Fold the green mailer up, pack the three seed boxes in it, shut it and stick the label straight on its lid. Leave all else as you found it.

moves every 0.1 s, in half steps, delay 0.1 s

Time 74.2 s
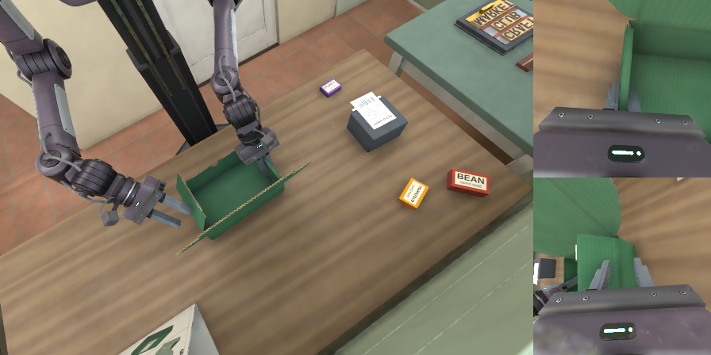C565 R440662296570567475431554452039e359609383 L491682333527588461418500442009e466609440

R525528521
R517522514501500503500
R509512509501500503500
hold
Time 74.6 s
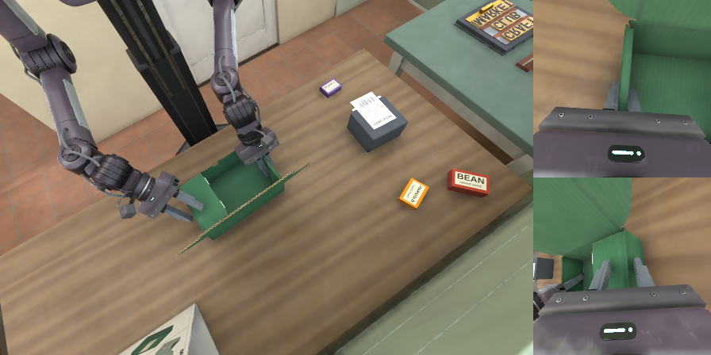C565 R444666299569567473430553452041e360608384 L491682333528588461418500442009e466609439

hold
R501512503498496508500
R503520504496494516500
R503526504494496519500
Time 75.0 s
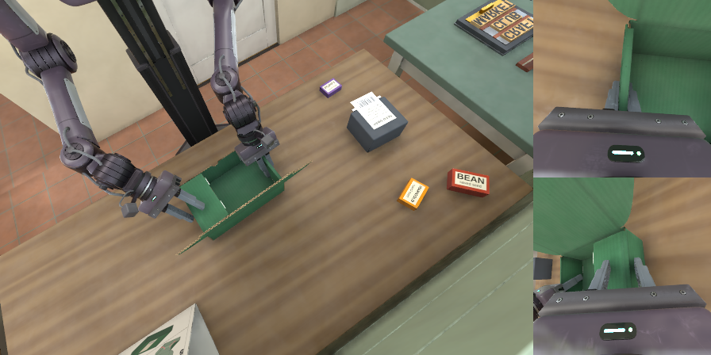C565 R444666299567569473429549450040e360609384 L491682333528588461418500442009e466610439

R503530504494496519500
R502530505494496519500
R500530504494498519500
R500528504493498521500
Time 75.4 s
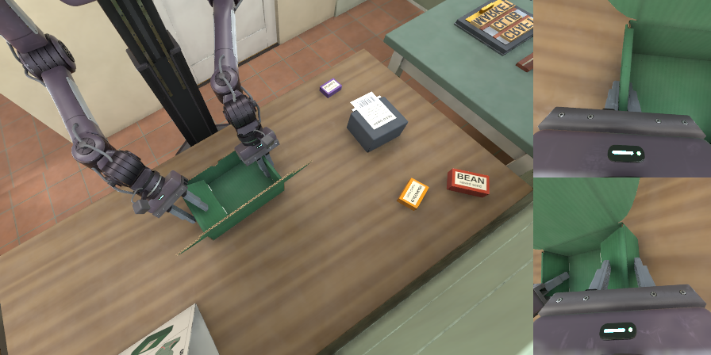C565 R445671299557576470424536446040e359608383 L491682333528588461418500442009e466610439

R498528504493498521500
R498528504493498521500
R499528502495498522500
R497528501494498524500
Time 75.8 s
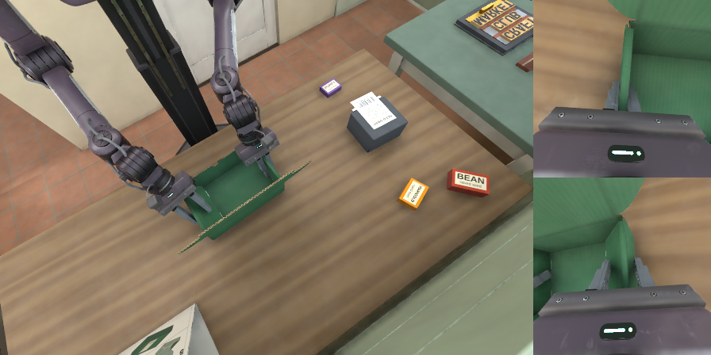C565 R445675300546582465420521444041e358609380 L491682333528588461418500442009e466610439

R496526503492498523500
R495524502492500523500
R496520500493500521500
R496512498495500513500
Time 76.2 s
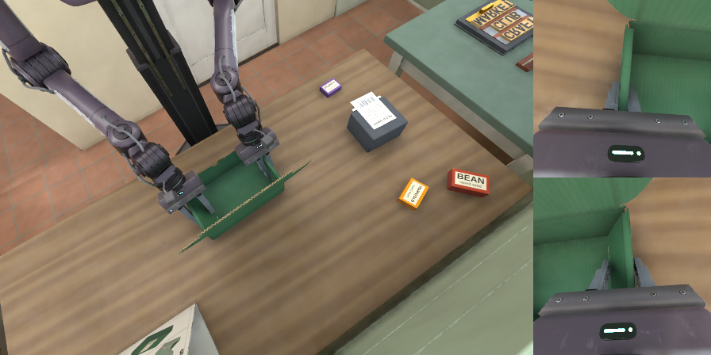C565 R445680300532586460418504443040e358609374 L491682333528588461418500442009e466610439

R496504500
hold
hold
R490500490500500500460
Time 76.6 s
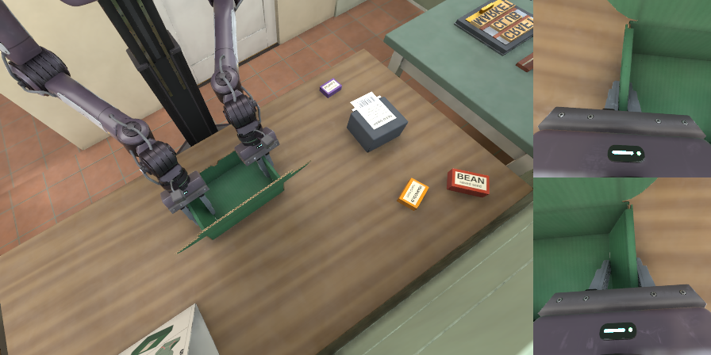C565 R444681300529586459418500443040e358609374 L491682333527588461418500443009e466610439

R484498482
R488496484
R495494493
hold
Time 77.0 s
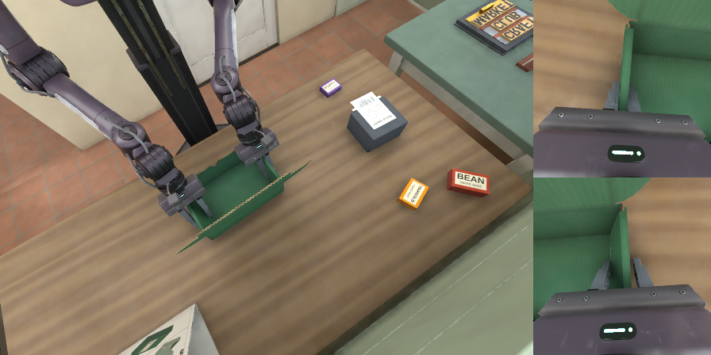C565 R443680298530587460419501442028e358609374 L490682332527588461418499443009e465610439

hold
hold
hold
R504510505499500502497
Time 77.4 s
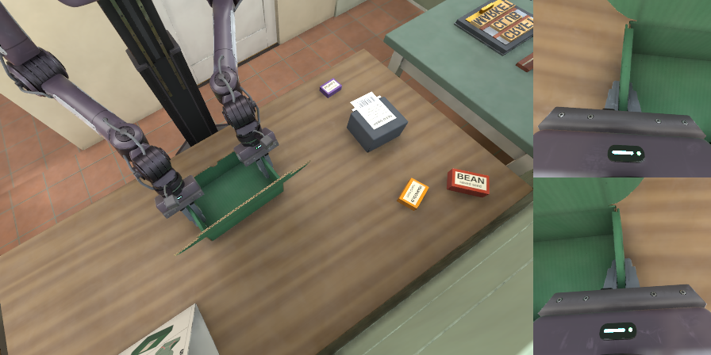C565 R442680297529587459418500443009e357609373 L490682332527588461418500442009e466610439

R503522506
R501532510
R501540512
R499546515500500500507
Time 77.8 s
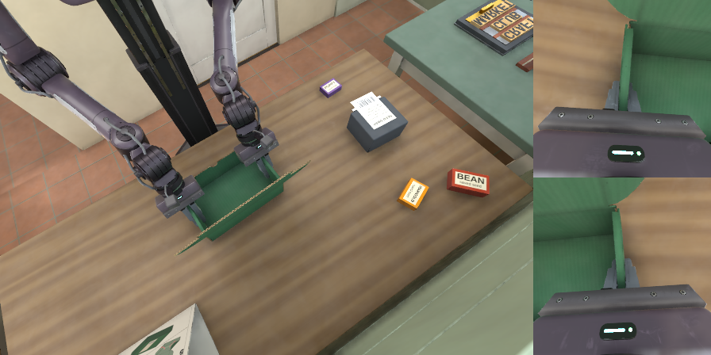C565 R442680297528586459418500443010e358609373 L490682332527588461418500442009e466609438

R496546516500500500507
R499540515
hold
R500538513
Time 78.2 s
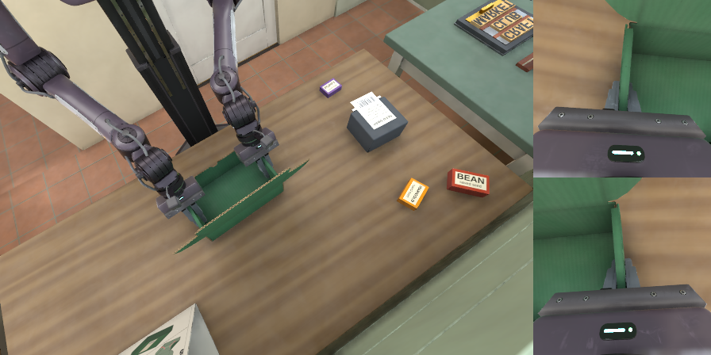C565 R441682297528587460418500443010e359609373 L490682332527588461418500442009e466609439

hold
hold
R500524513496500498540 L501514503494500494540
R500512513496500498540 L501512503494500494540
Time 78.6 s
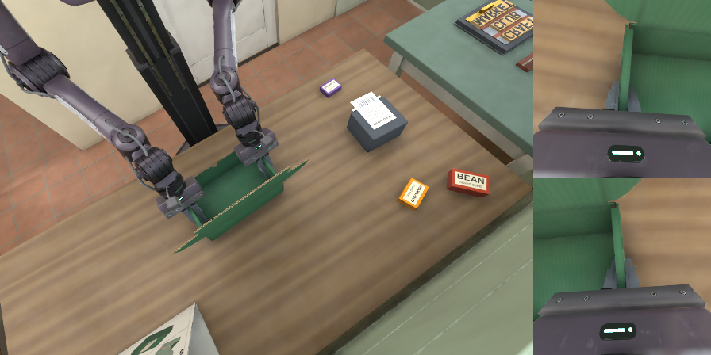C565 R441682297528587460418500443010e358609373 L490682332527588461418500442009e466610439

R500506513496500498540 L503506504494500494540
R500496513495500497540 L502496505493500496540
R502468513496500495540 L502468505495500497540
R502440505492500493535 L501434503493500496540e516496520
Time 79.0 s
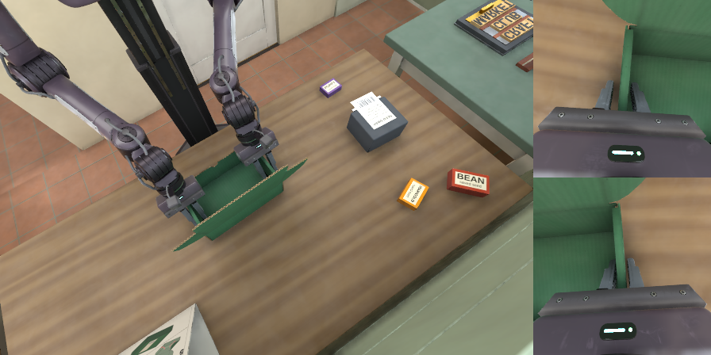C565 R441681299527588460418499443032e356609374 L490681333528587460418500442043e466610441

R500414500476500480500 L499404502481500494528e519492540
R496404500466500470500 L503396511471500491500
R473408490476500480500 L524416540473500490500
R451424478496500498500 L544448569480500491500
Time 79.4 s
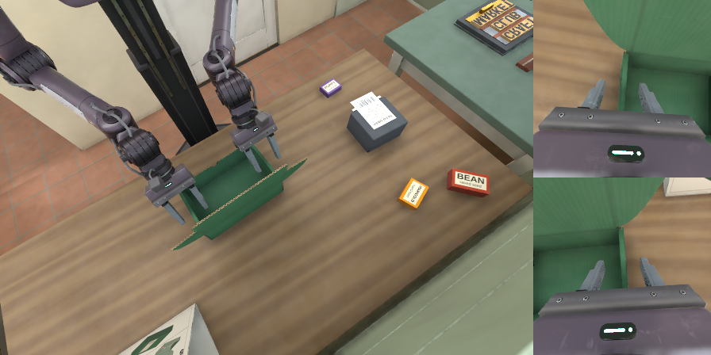C565 R440662299539575447418502443060e344605379 L492661334532579448418495443072e470607454

R431452463511500513500 L560476587486496492500
R422476455521498520500 L565494594491490495500
R428488461527498521500 L566502597496472503500
R444492474530500521500 L566502597499454511500
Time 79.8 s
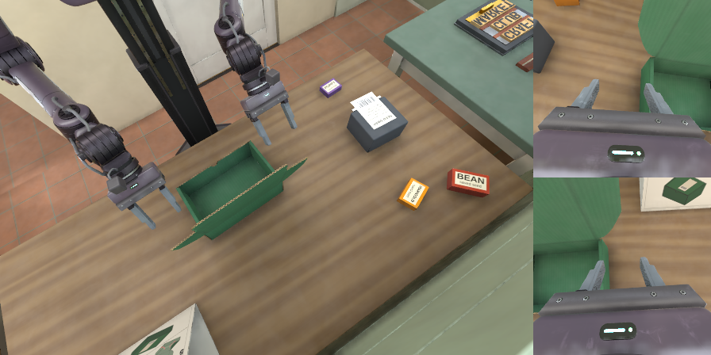C565 R425653290531584455418500442060e348606380 L504656354539573444422494438077e470599473

R470496488520500513500 L565500599501446514500
R491500500 L566500602503444515500e471486523
R498500504 L564500601505444516500e472490514
L564500601507444517500e469496503
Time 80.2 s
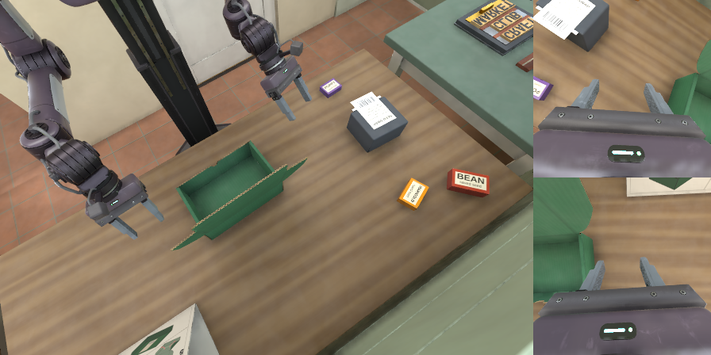C565 R420652287525590465418500442060e357608380 L518656375549578462453487413077e463595479

L565502599506444519500e465504493
L564500596506442519500e463512480
L566500597506442522500e462520461
L563506593506444522500e470528445
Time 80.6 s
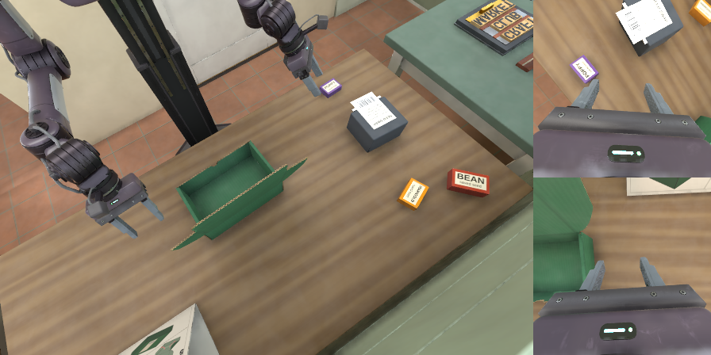C565 R420652287525590465418500442060e357608380 L532656397548587487496488401077e454597475

L548538576505444523500e494534435
L530570553505444523500e520536434
L517574527505442523500e546532441
L505560507505446521500e554524450
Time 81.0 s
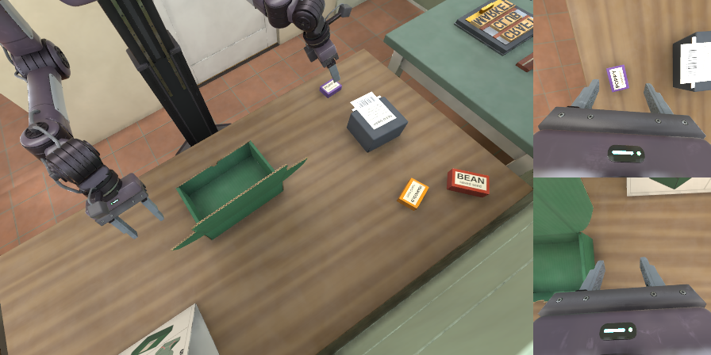C565 R420652287525590465418500442060e357608380 L542666412532594508540495409077e457605461

L500534500504468514500e537512470
hold
hold
L496498503
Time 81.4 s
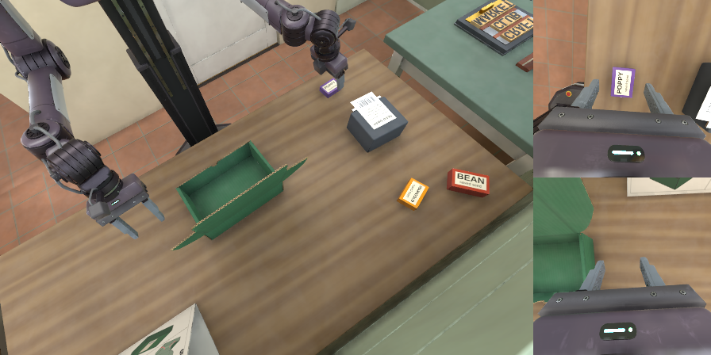C565 R420652287525590465418500442060e357608380 L542673412521596516558501418077e461606457

hold
hold
R498500499 L502500501
L502500505
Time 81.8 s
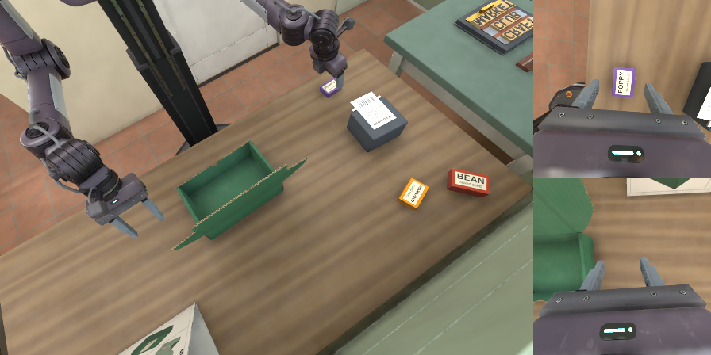C565 R420652287525590465418500442060e357608380 L542673412522596516557501418077e461606457

hold
hold
hold
hold
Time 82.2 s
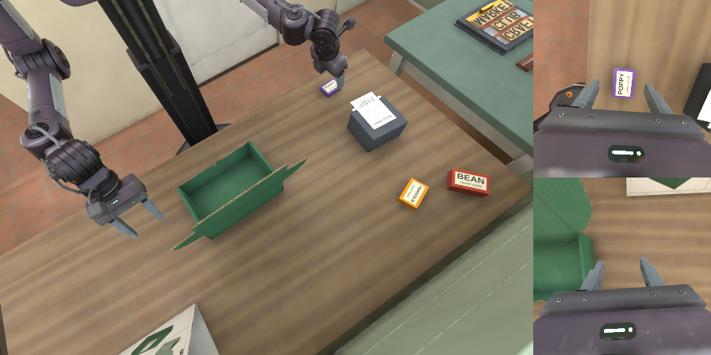C565 R420652287525590465418500442060e357608380 L542673412522596516557500418077e461606457

L501524498498498499500
L503546495497498501500
L500542496
L498526499
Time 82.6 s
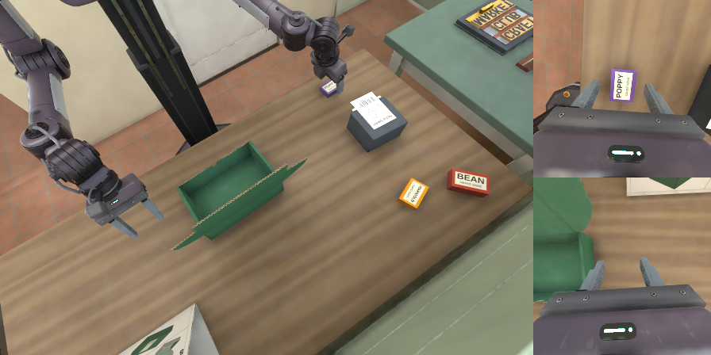C565 R420652287525590465418500442060e357608380 L543680411521597515558500419077e460607452

L499516502
L499510502
hold
L497502501
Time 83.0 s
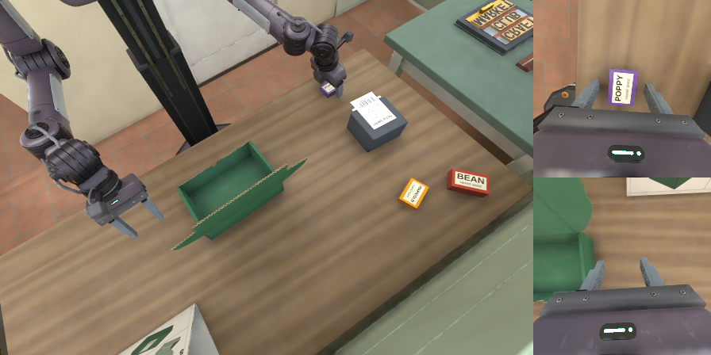C565 R420652287525590465418500442060e357608380 L543683411521597515558500419077e459608451

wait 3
L499498502
hold
L498496504
hold
